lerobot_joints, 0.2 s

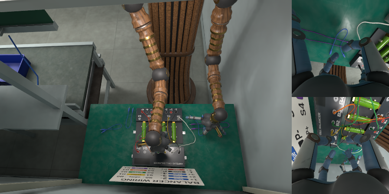R joints -32 40 40 73 -19 -109 -152, 755 -95 263, -7 11 -99, -84 54 12, 56, tips 0 -37 178, 38 0 179, 0 38 179, -38 0 179. L joints 26 8 -26 93 10 -99 160, 594 231 105, 0 -12 -99, 93 -37 5, 21, tips 0 20 163, 143 0 160, 0 -20 163, -146 0 157. Torso joints 623. Base. Camera 934 -63 1466, -39 -11 -92, -4 99 -10
{"right_j1.pos": -32.2, "right_j2.pos": 40.4, "right_j3.pos": 39.9, "right_j4.pos": 72.6, "right_j5.pos": -19.1, "right_j6.pos": -108.7, "right_j7.pos": -152.3, "right_grip.pos": 28, "right_thumb_x.pos": 0.0, "right_thumb_y.pos": -37.4, "right_thumb_z.pos": 178.4, "right_index_x.pos": 37.8, "right_index_y.pos": 0.0, "right_index_z.pos": 178.7, "right_middle_x.pos": -0.2, "right_middle_y.pos": 37.8, "right_middle_z.pos": 178.6, "right_ring_x.pos": -37.7, "right_ring_y.pos": -0.4, "right_ring_z.pos": 178.7, "left_j1.pos": 26.0, "left_j2.pos": 7.6, "left_j3.pos": -26.3, "left_j4.pos": 92.5, "left_j5.pos": 10.4, "left_j6.pos": -98.7, "left_j7.pos": 160.1, "left_grip.pos": 11, "left_thumb_x.pos": 0.0, "left_thumb_y.pos": 20.4, "left_thumb_z.pos": 162.8, "left_index_x.pos": 143.3, "left_index_y.pos": 0.4, "left_index_z.pos": 160.0, "left_middle_x.pos": 0.2, "left_middle_y.pos": -20.2, "left_middle_z.pos": 163.0, "left_ring_x.pos": -146.0, "left_ring_y.pos": 0.1, "left_ring_z.pos": 157.3, "t1.pos": 622.7, "forward.pos": 0.0, "left.pos": 0.0, "turn_left.pos": 0.0}

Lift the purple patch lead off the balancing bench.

{"right_j1.pos": -32.2, "right_j2.pos": 40.5, "right_j3.pos": 39.9, "right_j4.pos": 72.5, "right_j5.pos": -19.1, "right_j6.pos": -108.7, "right_j7.pos": -152.3, "right_grip.pos": 29, "right_thumb_x.pos": 0.0, "right_thumb_y.pos": -36.7, "right_thumb_z.pos": 178.7, "right_index_x.pos": 37.9, "right_index_y.pos": 0.0, "right_index_z.pos": 178.6, "right_middle_x.pos": -0.3, "right_middle_y.pos": 37.9, "right_middle_z.pos": 178.6, "right_ring_x.pos": -37.9, "right_ring_y.pos": -0.4, "right_ring_z.pos": 178.6, "left_j1.pos": 26.3, "left_j2.pos": 5.7, "left_j3.pos": -26.5, "left_j4.pos": 91.3, "left_j5.pos": 3.1, "left_j6.pos": -96.4, "left_j7.pos": 160.3, "left_grip.pos": 11, "left_thumb_x.pos": 0.0, "left_thumb_y.pos": 20.5, "left_thumb_z.pos": 162.7, "left_index_x.pos": 147.0, "left_index_y.pos": 0.4, "left_index_z.pos": 156.4, "left_middle_x.pos": -0.2, "left_middle_y.pos": -20.6, "left_middle_z.pos": 163.1, "left_ring_x.pos": -145.7, "left_ring_y.pos": 0.1, "left_ring_z.pos": 157.9, "t1.pos": 622.7, "forward.pos": 0.0, "left.pos": 0.0, "turn_left.pos": 0.0}
